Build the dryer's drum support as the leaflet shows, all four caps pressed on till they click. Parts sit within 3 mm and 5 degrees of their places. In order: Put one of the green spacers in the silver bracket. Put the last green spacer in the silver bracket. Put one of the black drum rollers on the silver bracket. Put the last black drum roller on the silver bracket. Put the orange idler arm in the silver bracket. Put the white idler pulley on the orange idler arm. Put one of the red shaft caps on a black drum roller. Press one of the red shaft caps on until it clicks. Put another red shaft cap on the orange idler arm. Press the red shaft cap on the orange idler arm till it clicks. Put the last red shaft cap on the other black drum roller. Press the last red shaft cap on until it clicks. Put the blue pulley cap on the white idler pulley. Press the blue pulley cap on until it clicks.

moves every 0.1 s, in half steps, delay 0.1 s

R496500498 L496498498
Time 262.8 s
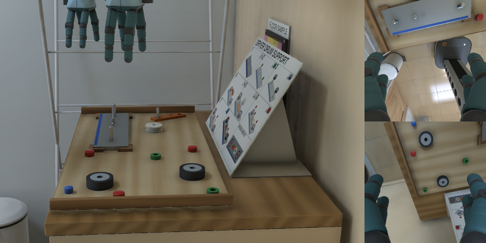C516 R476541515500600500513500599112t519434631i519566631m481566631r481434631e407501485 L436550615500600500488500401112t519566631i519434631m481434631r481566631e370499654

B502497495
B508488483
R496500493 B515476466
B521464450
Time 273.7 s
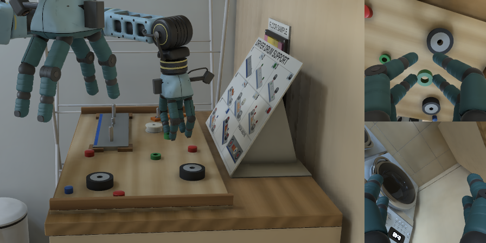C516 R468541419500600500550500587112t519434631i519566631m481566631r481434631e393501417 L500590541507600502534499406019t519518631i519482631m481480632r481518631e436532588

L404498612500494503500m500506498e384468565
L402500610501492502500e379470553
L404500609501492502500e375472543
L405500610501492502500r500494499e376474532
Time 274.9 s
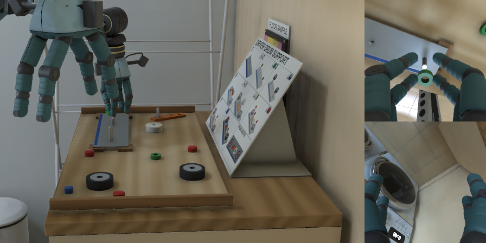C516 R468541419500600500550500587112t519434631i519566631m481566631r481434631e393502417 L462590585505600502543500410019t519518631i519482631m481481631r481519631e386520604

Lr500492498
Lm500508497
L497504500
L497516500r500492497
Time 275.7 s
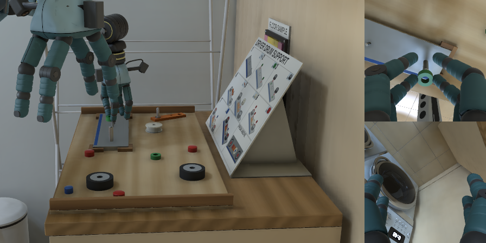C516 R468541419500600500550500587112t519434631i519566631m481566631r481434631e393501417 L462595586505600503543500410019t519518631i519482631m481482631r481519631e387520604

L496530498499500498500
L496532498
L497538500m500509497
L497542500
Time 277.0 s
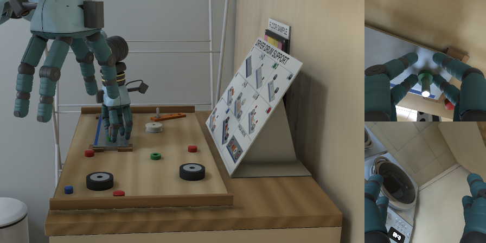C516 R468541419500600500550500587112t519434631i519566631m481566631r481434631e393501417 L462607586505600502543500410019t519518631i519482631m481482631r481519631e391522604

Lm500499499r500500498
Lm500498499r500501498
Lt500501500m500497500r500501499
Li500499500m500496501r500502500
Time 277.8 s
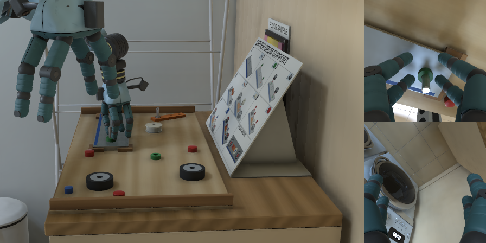C516 R468541419500600500550500587112t519434631i519566631m481566631r481434631e393501417 L462605586505600502543500410033t519525631i519475631m481476630r481523630e391521604

L535422470e527510500
L561442451
L584466434
L597486425
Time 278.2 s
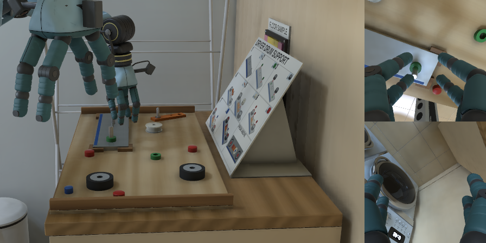C516 R468541419500600500550500587112t519434631i519566631m481566631r481434631e393502417 L469593581505600502543500410034t519525631i519475631m481475631r481525631e393522604

L599498421
L597508423
L584520432
L563532447
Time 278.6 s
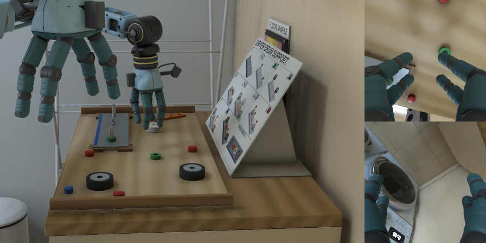C516 R468541419500600500550500587112t519434631i519566631m481566631r481434631e393501417 L485593568504600502543500410034t519525631i519475631m481475631r481525631e412525601

L538532467
L517522483
hold
hold
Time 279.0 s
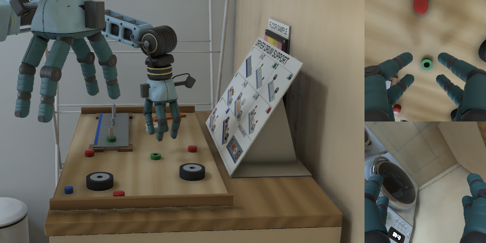C516 R468541419500600500550500587112t519434631i519566631m481566631r481434631e393501417 L492598563505600502543500410034t519525631i519475631m481475631r481525631e422529597

hold
hold
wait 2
L497514500
L497530500
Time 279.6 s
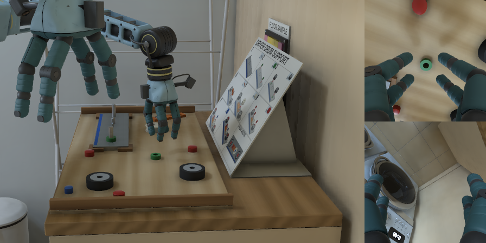C516 R468541419500600500550500587112t519434631i519566631m481566631r481434631e393501417 L492598563505600502543500410034t519525631i519475631m481475631r481525631e423529597

L497550500
L497558497
L497554497
L497544497500500500500
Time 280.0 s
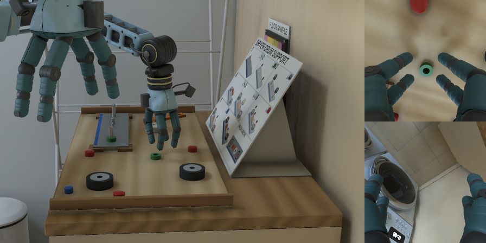C516 R468541419500600500550500587112t519434631i519566631m481566631r481434631e393501417 L492605563505600502543500410034t519525631i519475631m481475631r481525631e424529596

L496526498
L497512500
hold
hold
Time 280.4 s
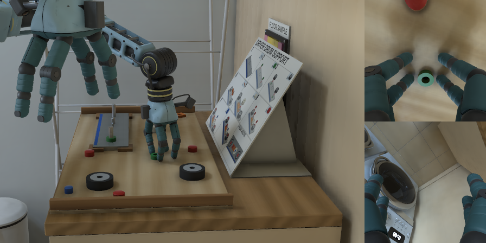C516 R468541419500600500550500587112t519434631i519566631m481566631r481434631e393501417 L492611562505600502543500410034t519525631i519475631m481475631r481525631e425530596

hold
Lt500495500i500505500m500505500r500495500
hold
Lt500495500i500505500
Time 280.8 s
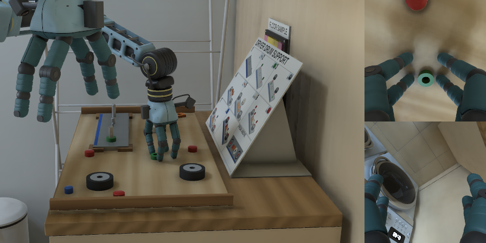C516 R468541419500600500550500587112t519434631i519566631m481566631r481434631e393501417 L492611562505600502543500410030t519523631i519477631m481476631r481523631e426530595

Lt500496500i500504500m500506500r500496500
Lt500498500i500502500m500503500r500498500
Lt500494498i500509497m500511497r500491497
Lt500489496i500516494m500519493r500484494
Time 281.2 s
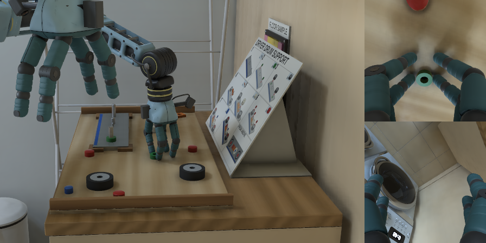C516 R468541419500600500550500587112t519434631i519566631m481566631r481434631e393501417 L492611563504600502543500410021t519518631i519481631m481477632r481519631e426530595

Lt500488495i500518493m500521492r500482493
Lt500504501i500495502m500503500r500501501
L497496497
L499490498m500503501r500502502
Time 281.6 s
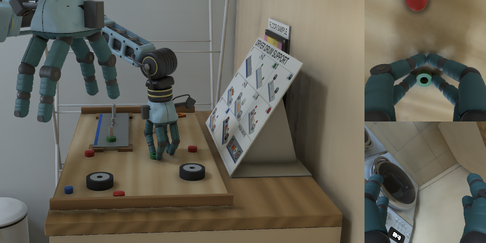C516 R468541419500600500550500587112t519434631i519566631m481566631r481434631e393501417 L492611562505600502543500410004t519512629i519491628m481480631r481518631e426530595

L497476500m500504500
L497458500t500501501m500505500
L494428505r500498500
L491404514r500497499
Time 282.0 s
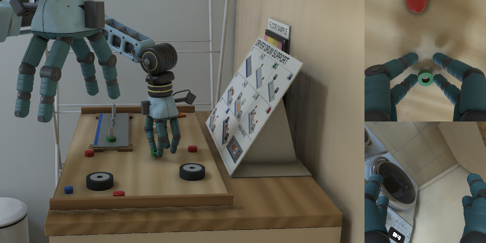C516 R468541419500600500550500587112t519434631i519566631m481566631r481434631e393501417 L492607562505600502543500410019t519518631i519482631m481482632r481521632e425530596

L478400541e458486521
L464414574m500503499r500496498e434488528
L450444603r500495498
L441470621m500504498
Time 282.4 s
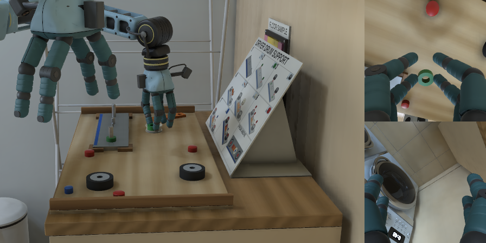C516 R468541418500600500550500587112t519434631i519566631m481566631r481434631e393501417 L489592570505600502543500410019t519518631i519482631m481482632r481520632e418527599

L439488628r500495498
L439494631r500495498
L439498631r500494498
L438498629e432492507
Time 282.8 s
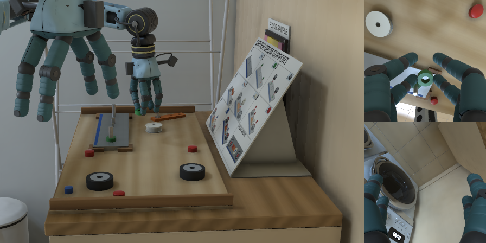C516 R468541419500600500550500587112t519434631i519566631m481566631r481434631e393502417 L480590591505600502543499410019t519518631i519482631m481481631r481519631e403524603

L436498631e440498505
L438498629m500505498e449502502
L436498631r500494499e457498500
L438498629e465502499
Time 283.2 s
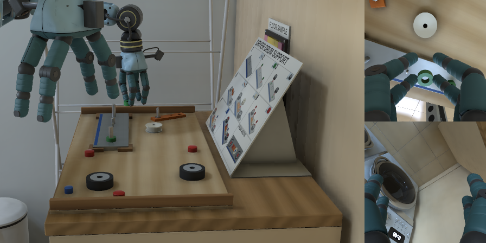C516 R468541419500600500550500587112t519434631i519566631m481566631r481434631e393501417 L470590612505600502543499410019t519518631i519482631m481481631r481519631e392523604

L439498628m500506498r500493499e476504500
L444498621e487508501
L451498602r500493498
L462498578
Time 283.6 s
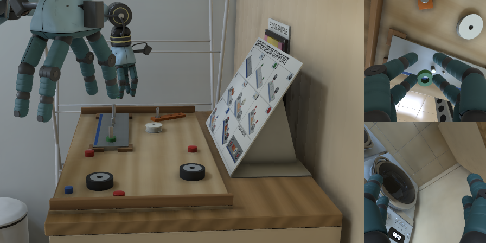C516 R468541419500600500550500587112t519434631i519566631m481566631r481434631e393501417 L460590633505600501543499410019t519518631i519482631m481481631r481519632e387523604

L474498547
L487498522m500507498
Lr500493497
hold
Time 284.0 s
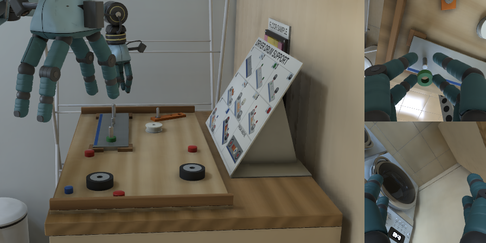C516 R468541419500600500550500587112t519434631i519566631m481566631r481434631e393501417 L457590641505600502543499410019t519518631i519482631m481481631r481519632e387524604

Lr500492497
Lm500508498
hold
Lr500492498
L499498498
hold
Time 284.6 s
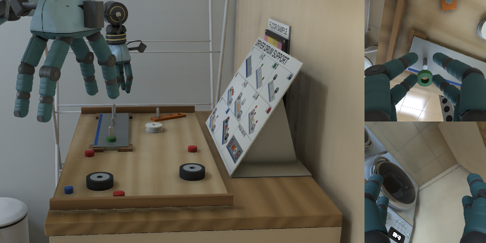C516 R468541419500600500550500587112t519434631i519566631m481566631r481434631e393501417 L457590641505600502543500410019t519518631i519482631m481481631r481518631e387524604

Lm500509498
hold
hold
L496510498
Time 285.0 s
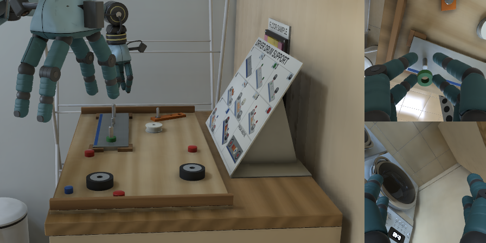C516 R468541419500600500550500587112t519434631i519566631m481566631r481434631e393501417 L457590641505600502543500410019t519518631i519482631m481481632r481519631e387524604

L496524498m500509497r500491497
L496536498
L496540498
L496536498
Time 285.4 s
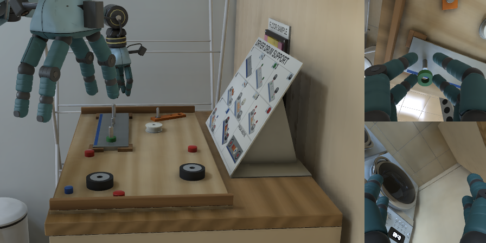C516 R468541419500600500550500587112t519434631i519566631m481566631r481434631e393501417 L457593641505600502543500410019t519518631i519482631m481482632r481519631e387525604

L496530498m500510497
L497530500r500490497
L497534500
L497540500
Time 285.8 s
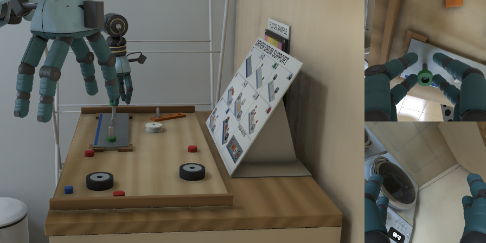C516 R468541419500600500550500587112t519434631i519566631m481566631r481434631e393501417 L457599641505600502543500410019t519518631i519482631m481482632r481519631e388526604

L497542497m500510496e510522502
L497536497e510520502
L497526497
L497514500
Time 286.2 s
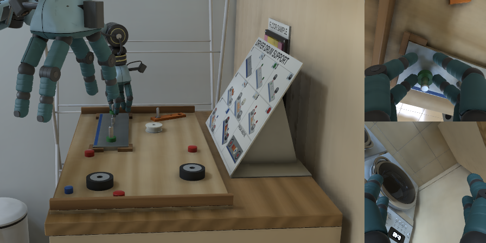C516 R468541419500600500550500587112t519434631i519566631m481566631r481434631e393502417 L457606641505600502543500410019t519518631i519482631m481482631r481518631e389529605

Lr500489497
hold
hold
Lm500511496r500489496
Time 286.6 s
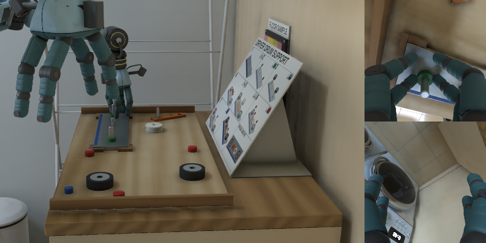C516 R468541419500600500550500587112t519434631i519566631m481566631r481434631e393502417 L457608641505600502543500410019t519518631i519482631m481482631r481518631e390529605

hold
Lt500512500i500488500m500498498r500502498
L497496500t500519500i500481500m500488499r500512498
Lm500485499r500515499
Lm500485500r500515500
L497482497m500490501r500510501
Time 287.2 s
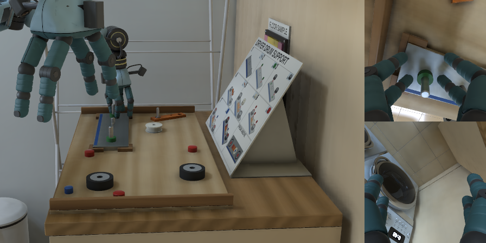C516 R468541419500600500550500587112t519434631i519566631m481566631r481434631e393502417 L457608641505600502543500410052t519535631i519466631m481471630r481529630e390529605

L497458497
L504432486
L515416463
L531424433e499476498
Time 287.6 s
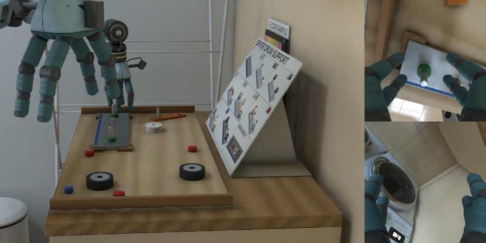C516 R468541419500600500550500587112t519434631i519566631m481566631r481434631e393502417 L457601640505600502543500410057t519537631i519464631m481464631r481536631e388527604

L544450402e507484499
L556474382500500503500e524494500
L561490369
L564496367
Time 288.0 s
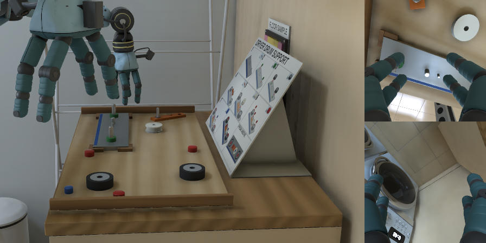C516 R468541419500600500550500587112t519434631i519566631m481566631r481434631e393502417 L465593625504600503543501410057t519537631i519464631m481464631r481536631e388524604

L562498365496500501500
L561500366
L561498366e574514493
L561500366498500501500e579518489
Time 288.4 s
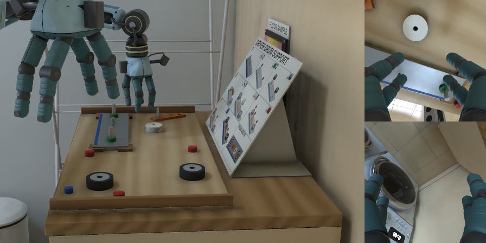C516 R468541419500600500550500587112t519434631i519566631m481566631r481434631e393502417 L476592603503600502543500410057t519537631i519464631m481464631r481536631e397523604

L562498368e585518484
L562498368498500501500e592520477
L562498368
L562498368
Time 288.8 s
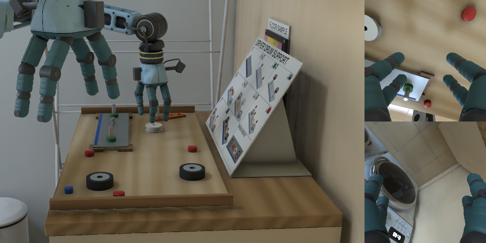C516 R468541419500600500550500587112t519434631i519566631m481566631r481434631e393501417 L487593581502600502543501410057t519537631i519464631m481464631r481536631e410526602

L562498368498500501500
L561498366
L561498366
L561500366
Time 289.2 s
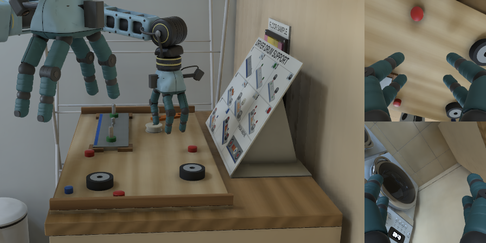C516 R468541419500600500550500587112t519434631i519566631m481566631r481434631e393501417 L497592560501600501543501410057t519537631i519464631m481464631r481536631e426530595

L562504368497500500500
L556514382
L543528406
L527530437
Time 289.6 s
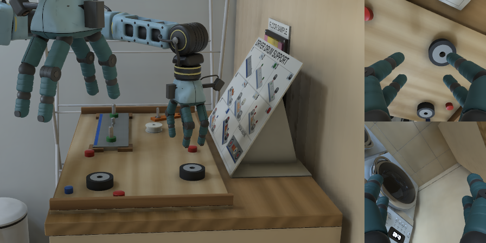C516 R468541418500600500550500587112t519434631i519566631m481566631r481434631e393501417 L508594539500600500543500410057t519537631i519464631m481464631r481536631e442534582

hold
L502508487
hold
hold
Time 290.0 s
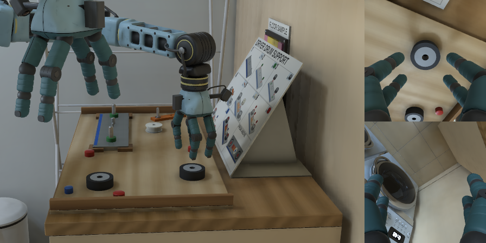C516 R468541419500600500550500587112t519434631i519566631m481566631r481434631e393501417 L510598533500600500543500410057t519537631i519464631m481464631r481536631e447537576

hold
L497514500
L497530500
L497548500
L497556500
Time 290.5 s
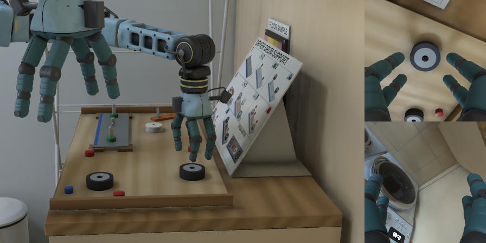C516 R468541419500600500550500587112t519434631i519566631m481566631r481434631e393501417 L510600533500600500543500410057t519537631i519464631m481464631r481536631e447537576

L497554500e506510489
L497542500
L496524498
L496510498
